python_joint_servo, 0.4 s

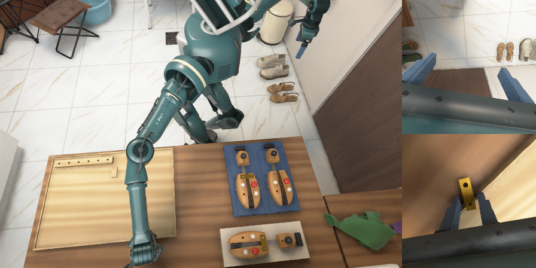R joints 70 85 -89 41 -82 89 37, 239 -740 786, -23 9 -97, -97 -14 21, 30. L joints 106 79 -81 127 -72 107 -106, 317 322 981, -1 0 -100, -39 92 0, 110. Torso joints 297. Base. Camera 419 -674 1756, -25 39 -89, 83 56 2
right.servo_j([1.219, 1.478, -1.561, 0.711, -1.431, 1.549, 0.654])
right.gripper.move(0.030)
left.servo_j([1.842, 1.386, -1.422, 2.219, -1.263, 1.870, -1.857])
left.gripper.move(0.110)
torso.move(0.297)
base.move(0.000, 0.000, 0.000)

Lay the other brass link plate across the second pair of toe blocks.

right.servo_j([1.219, 1.478, -1.561, 0.710, -1.431, 1.550, 0.653])
right.gripper.move(0.000)
